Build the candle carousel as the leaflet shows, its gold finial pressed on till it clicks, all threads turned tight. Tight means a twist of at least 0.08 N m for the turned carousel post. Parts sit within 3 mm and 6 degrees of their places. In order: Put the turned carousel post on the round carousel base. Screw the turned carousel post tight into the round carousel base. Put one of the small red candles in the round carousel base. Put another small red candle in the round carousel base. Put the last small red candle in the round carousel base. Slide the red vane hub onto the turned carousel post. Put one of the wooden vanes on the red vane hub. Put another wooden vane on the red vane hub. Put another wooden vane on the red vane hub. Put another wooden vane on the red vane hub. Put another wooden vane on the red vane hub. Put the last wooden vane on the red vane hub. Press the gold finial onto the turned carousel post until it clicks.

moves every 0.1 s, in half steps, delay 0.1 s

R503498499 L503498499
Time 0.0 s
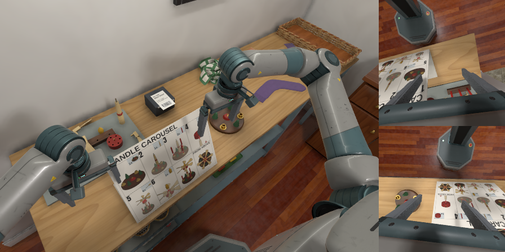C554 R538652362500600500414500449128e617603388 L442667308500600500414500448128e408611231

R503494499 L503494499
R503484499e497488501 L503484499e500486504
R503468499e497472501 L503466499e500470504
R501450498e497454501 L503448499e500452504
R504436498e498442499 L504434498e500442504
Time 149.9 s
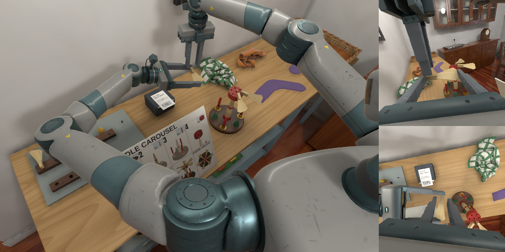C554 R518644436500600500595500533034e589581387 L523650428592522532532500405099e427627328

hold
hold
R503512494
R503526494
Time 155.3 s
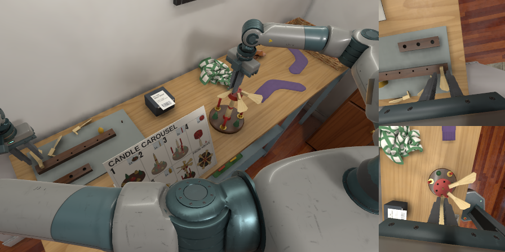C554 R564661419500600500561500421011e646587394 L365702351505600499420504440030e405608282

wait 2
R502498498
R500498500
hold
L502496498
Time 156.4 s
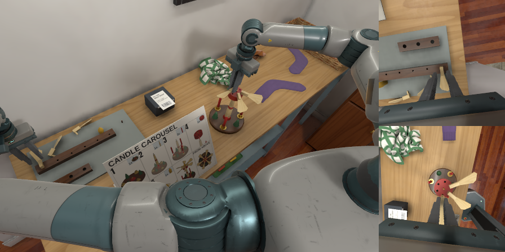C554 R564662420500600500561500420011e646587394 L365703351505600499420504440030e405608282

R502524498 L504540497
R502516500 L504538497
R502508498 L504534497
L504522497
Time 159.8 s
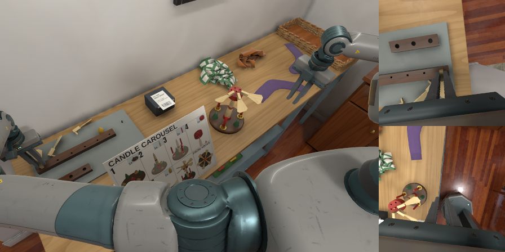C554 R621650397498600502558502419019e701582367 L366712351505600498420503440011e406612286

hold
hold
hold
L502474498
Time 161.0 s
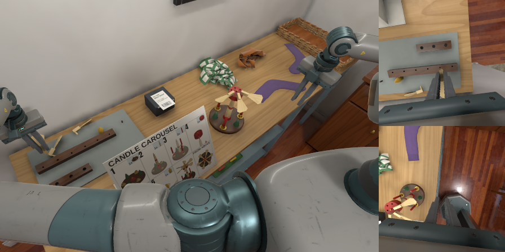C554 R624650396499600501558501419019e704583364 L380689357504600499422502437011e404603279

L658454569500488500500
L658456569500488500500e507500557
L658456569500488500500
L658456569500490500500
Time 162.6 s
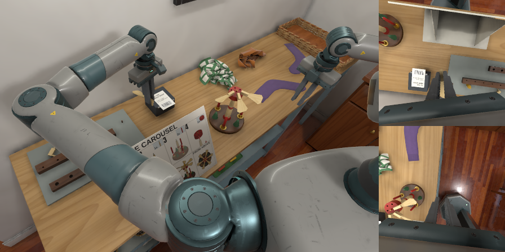C554 R624650396499600501559501419019e704583364 L478663402502600499441500419011e424603333

L657456567502490500500
L657456567502488500500
L657458567502488502500
L659464563502488502500
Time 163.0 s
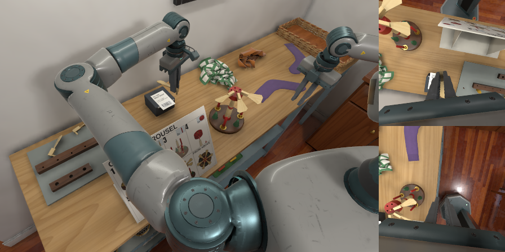C554 R624650396499600501559501419019e704583364 L503656413502600499446500416011e441601351

L662472556502488502500
L665480546502488500500
L668488538502488500500
L671494535502490500500
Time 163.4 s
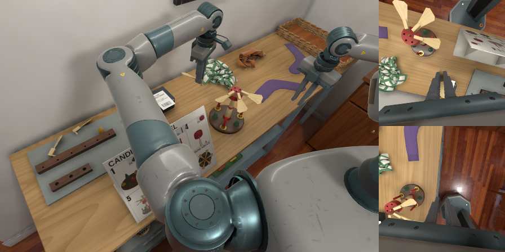C554 R624650396499600501559501419019e704583364 L529652422500600499452499412011e463598366

L667500532502490500500
L652510528504490501500
L624524521
L581540513504494499500
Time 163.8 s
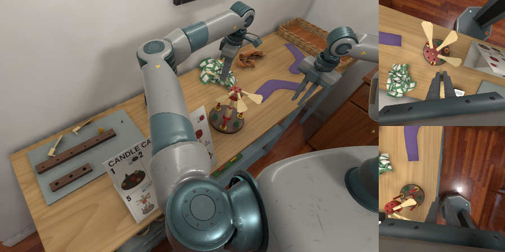C554 R625650396499600501558502419019e704583364 L556653428500600499457499410011e487596374

L542552506
L514542502
hold
L500508498
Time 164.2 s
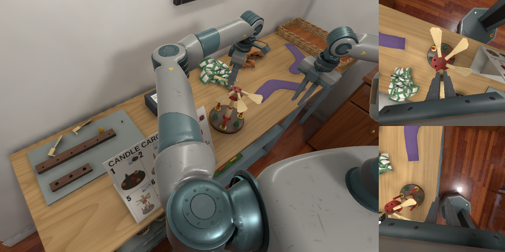C554 R624650396499600501559501419019e704583364 L563660429500600500459500409011e496599376

L501500496500500500500
L501498496
hold
L496504497
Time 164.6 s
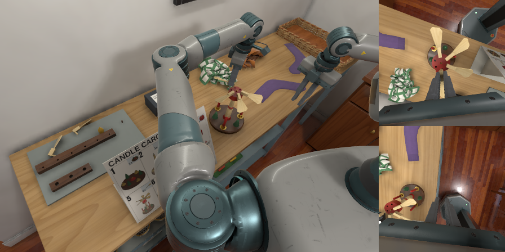C554 R625650396499600501559502419019e704583364 L564660429500600500459500409011e496600376

L495514495501500496500
L495522495
L495526495501500496500
L497522496
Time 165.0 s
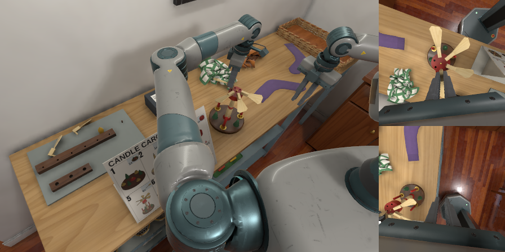C554 R624650396499600501558502419019e704583364 L563663429501600500459501409011e495602376

hold
hold
hold
hold
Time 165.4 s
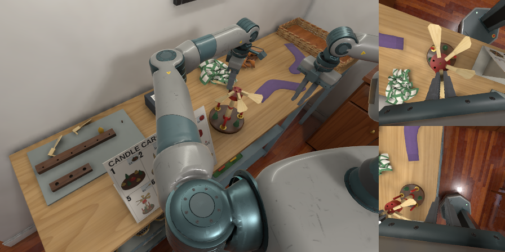C554 R624650396499600501559502419019e704583364 L563665429502600500459501409011e495603376

L500506498500502498500
L502512500500510498500
L503514504500528498500
L507508509500548500500
L510502513500564500500
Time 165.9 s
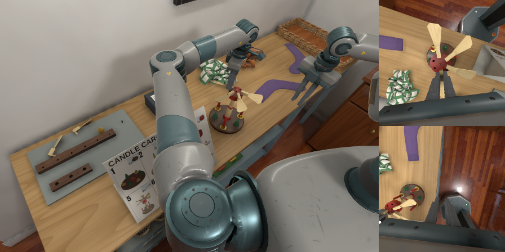C554 R624650396499600501559502419019e704583364 L563667429502600500454501411011e495604375

L514498514500572500500
L517498512500574500500
L517498510500576498500
L519498509500576498500
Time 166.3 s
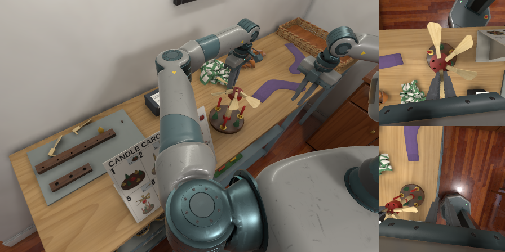C554 R624650396499600501558501419019e704583364 L565667432502600499426501433011e499603376

L519498507500576498500
L520498505500572500500
L518498502500564500510
L512498500500544500508
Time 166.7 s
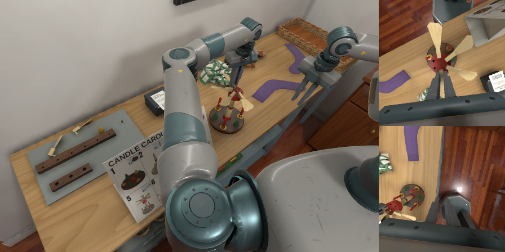C554 R624650396499600501558501419019e704583364 L568667434502600498405501469011e504602377

hold
hold
hold
hold
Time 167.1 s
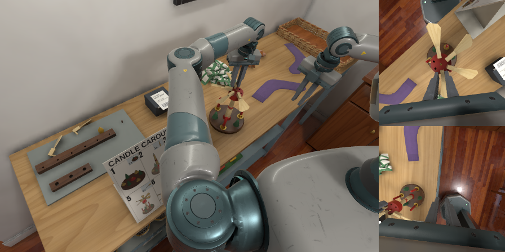C554 R625650396499600501558502419019e704583364 L570667434501600498401501487019e507602377

hold
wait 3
L494498497
L492498497
hold
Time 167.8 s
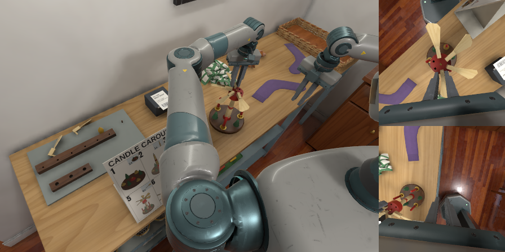C554 R624650396499600501558502419019e704583364 L570667434502600498401501488019e506602377

hold
hold
L499472496
L493448495500500500540
L461428487502494500540
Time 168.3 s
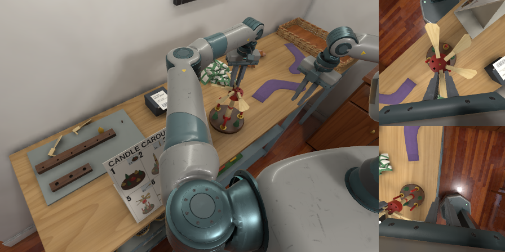C554 R624650396499600501559502419019e704583364 L569667434502600498401501488019e506601377

L423426476502488502540
L380446464504480503540
L352468456504474503540
L337488452504472503540
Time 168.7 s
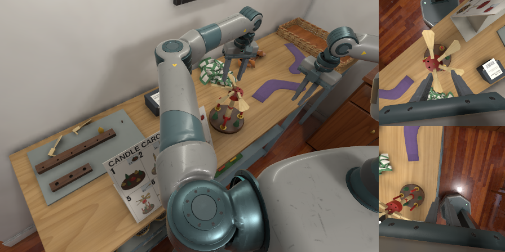C554 R625650396499600501559502419019e704583364 L561656432501600500402501483059e495596376

L331498449503470504523
L331504449503470504500
L331510447503470504500
L331518447504470503500
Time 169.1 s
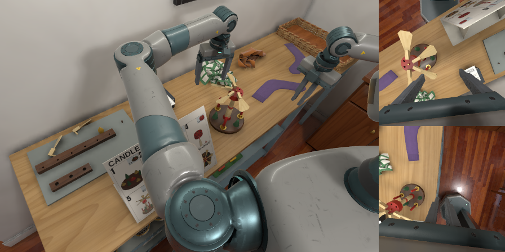C554 R624650396499600501559502419019e704583364 L535655425499600503405500467112e470596369

L332524445504470503500
L334532446504470501500
L336536444506470501500
L338542444506470501500
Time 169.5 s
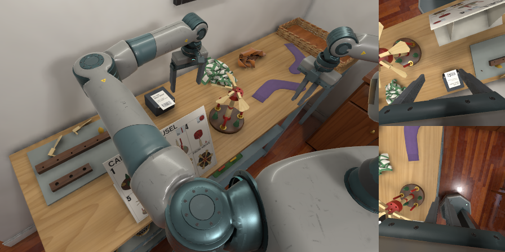C554 R624650396499600501559502419019e704583364 L509659417497600505412500452112e447598357

L340542445506470503500
L340542444506470503500
L342544445506472501500
L342544445508472501500
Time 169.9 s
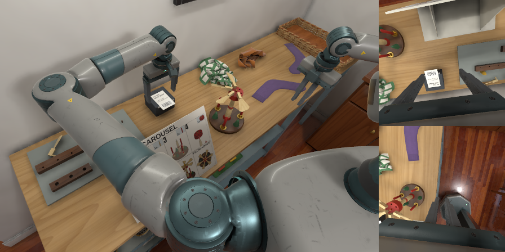C554 R624650396499600501559502419019e704583364 L483666409496600508421502438112e429602340

L340544445508472501500
L340542445508470501500
L340542445506470501500
L342542445506470501500
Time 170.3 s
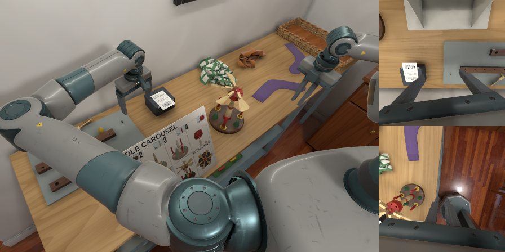C554 R624650396499600501559502419019e704583364 L458673401494599512432504427112e417605321

L342542445508472503500
L342542445508472503500
L340540445508470503500
L340542445508470503500
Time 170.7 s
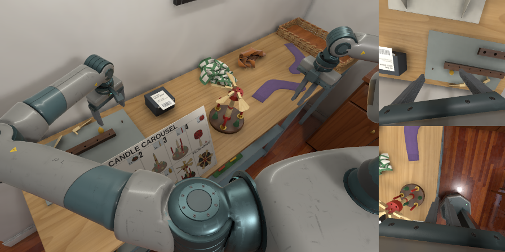C554 R624650396499600501559502419019e704583364 L432680393492599514444507417112e409606303

L340542445508470501500
L340542445508472501500
L340542445508470501500e489492444
L340540445508470503500
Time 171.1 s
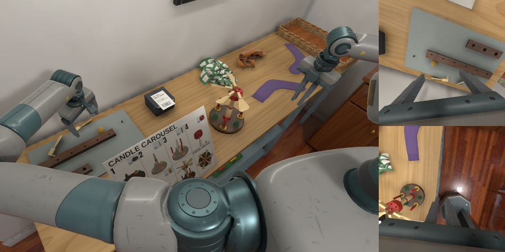C554 R624650396499600501559502419019e704583364 L407687385489598516458510410112e406605290

L344542445508470503500
L353546450508474503500
L373554457506478503500
L409562472504484503500
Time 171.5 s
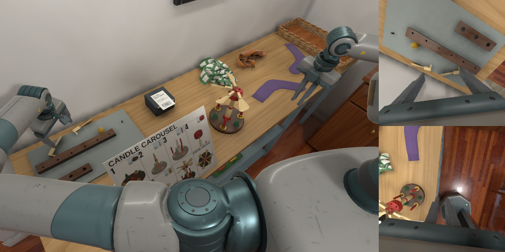C554 R624650396499600501559502419019e704583364 L382694377486597518473514405112e404605283

L445564487
L476546497
L494524501502498502500
hold
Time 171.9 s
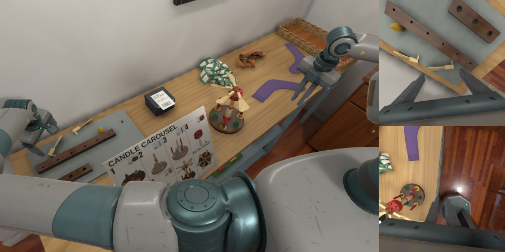C554 R624650396499600501558501419019e704583364 L369704373484597518480515403112e405608285

L502500498
hold
hold
L504512503498502500500
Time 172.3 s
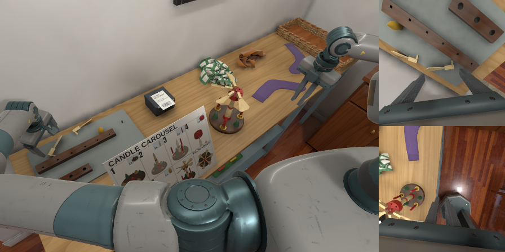C554 R624650396499600501559501419019e704583364 L369706374483597519480515403112e405609285

L505526507496502501500
L505538509
L501540508498502502500
L499538508
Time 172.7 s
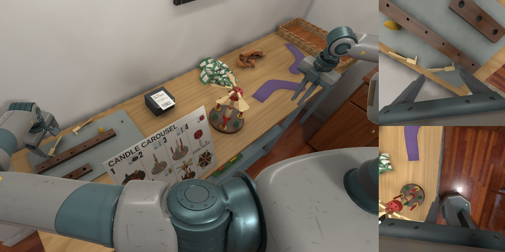C554 R624650396499600501558501419019e704583364 L369708374484597518479514403112e406611288

L497534504
L497524504
hold
hold
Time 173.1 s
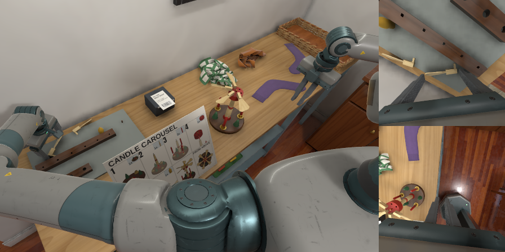C554 R624650396499600501559501419019e704583364 L369715376483597517479513403112e407614291

L502498498500500500483
hold
hold
hold
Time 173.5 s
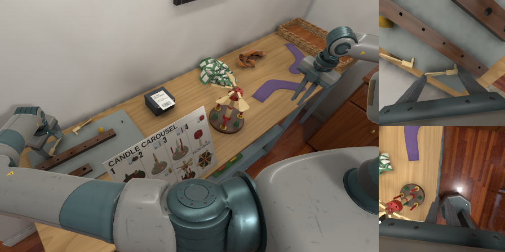C554 R624650396499600501558501419019e704583364 L369716376484597517478513403099e407614291

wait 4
L504496501
L506496501
hold
L504496499
hold
hold
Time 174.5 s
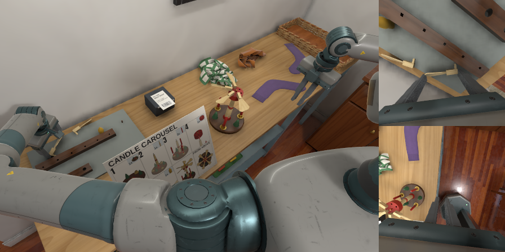C554 R624650396499600501559501419019e704583364 L369716376484597517478513403099e407614292

R479494507500494500515 L505476495
R453490518500484500500 L512452487
R413482533500470500500 L521418477
R381476543500458500500 L535396466500498498500
R358472550502450500500e365478591 L559382465502484488500
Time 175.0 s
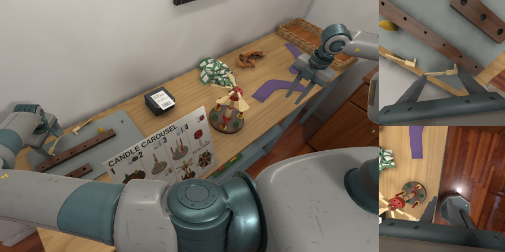C554 R618649398499600501564501423034e699582369 L371710375483597517479513403099e406611288

R348470554502446500500e351474587 L584382477505466476500
R343470556502446500500 L607400500509444461500
R343470558502446500500 L620424522511428451500
R343470558502446500500 L628444541510418443500
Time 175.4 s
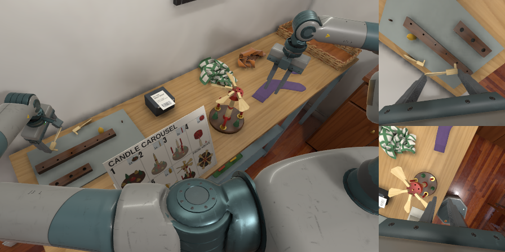C554 R595645407500600500583501444034e677578383 L381693371489598518494517402099e404603278

R343470558502444500500 L629452549508414441500e501496522
R341470558502444500500 L630454553504414438500
R341470556502444500500 L630454554500414437500
R343470556502446500500 L630454552495416435500
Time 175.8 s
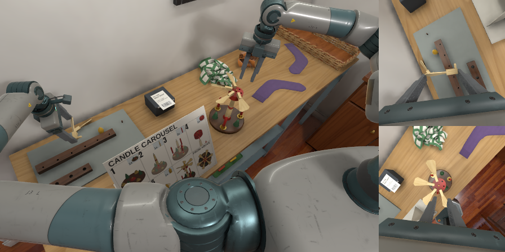C554 R569640417500600500596500471034e651576392 L401685378510597522543516411099e404602279

R343468556502446500500 L630454552489416434500
R343468558502446502500 L628452551485420433500
R345468556502446502500 L626452551479422433500
R360472552502450502500 L619456548476428436500
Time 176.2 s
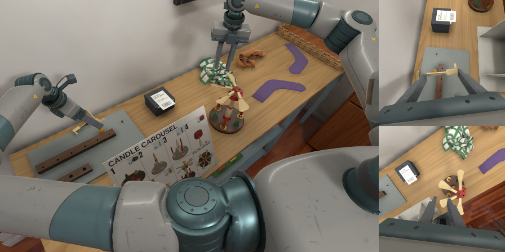C554 R544636426501600499600499501034e623575394 L421678386532591528580490441099e404603283

R377476546504456501500 L611458545474434440500
R404492536504464501500 L609456543472438440500
R436514524504476501500 L615454545466438437500e509510541
R468526514504486501500 L619452546461438432500
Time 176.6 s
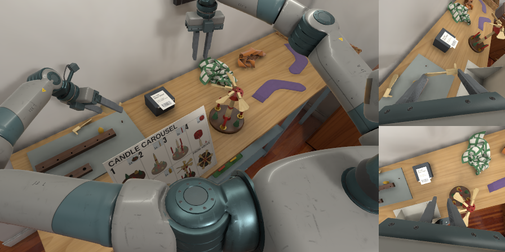C554 R523632434501600499597500526034e594574388 L439672394550581532586455478099e405605288

R491522507 L624450551455440429500
L624450551449442429500
L625450549445446428500
L621448548443450428500
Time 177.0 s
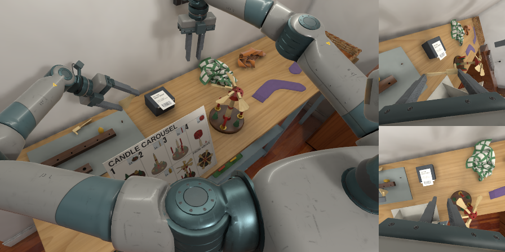C554 R518636436501600500595499532034e587577386 L458664402567566534564426519099e407607294

L621448546439454427500
L621448548437460429500
L621448548433464429500e527524568
L621448548431468428500
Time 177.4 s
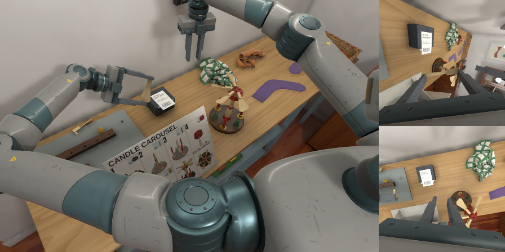C554 R518636436501600501595499532034e587577386 L476657410581548534523421557099e410611303

L621446548427474430500
L619448546427478430500
L619446546425484429500
L615450545428486432500
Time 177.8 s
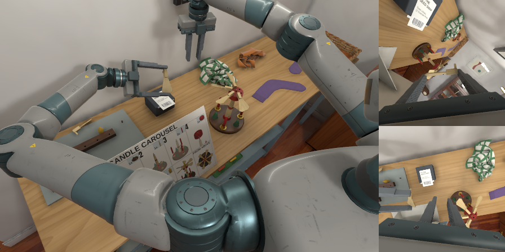C554 R518636436500600501595499532034e587577386 L495649417590528532486449585099e415615314

L613454545433488439500
L606464540450492453500
L592478534468494469500
L568488523
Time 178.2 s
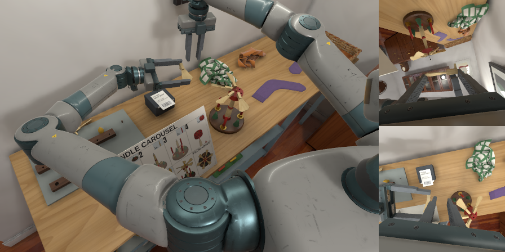C554 R518636436500600501595499532034e587577386 L513642425594508532469491595099e422620324

L541494511
R503498496
hold
hold
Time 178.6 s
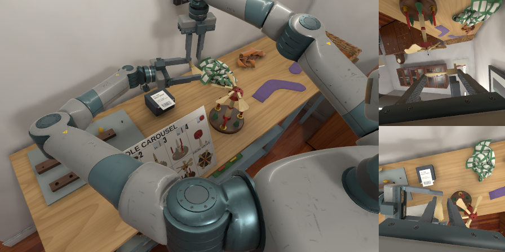C554 R518636436500600500595499532034e587577386 L521641428594504533467500594099e425623328

hold
hold
hold
R506498497
R507498495
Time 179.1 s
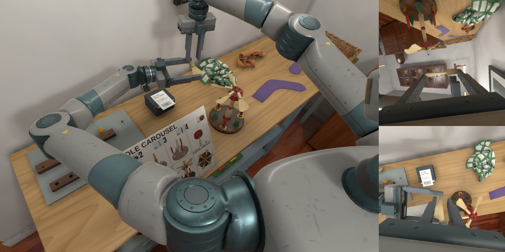C554 R518636437500600501595499532034e587577386 L521641428594504533467500594099e425623328

hold
hold
hold
R503512496
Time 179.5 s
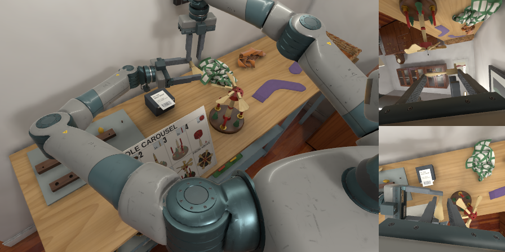C554 R518636436500600501595499532034e588577386 L521641428594504533467500594099e425623328

R503528494
R503540494
R504542497
R504530497
